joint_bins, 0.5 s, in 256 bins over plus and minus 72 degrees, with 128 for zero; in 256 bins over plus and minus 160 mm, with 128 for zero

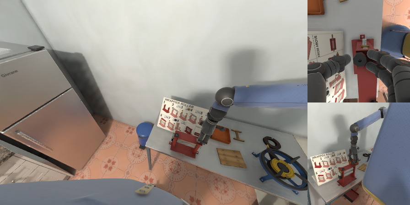R joints 102 35 -119 126 -67 -5 2, 576 -145 210, -1 -1 -100, -100 7 1, 34, tips 0 -29 176, 15 28 178, -15 28 178. Torso joints 879. Camera 133 26 879, 66 28 -70, 38 -92 0

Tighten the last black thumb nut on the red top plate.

131 126 123 129 133 128 36 58 128 128 128 128 128 128 128 128 128 129
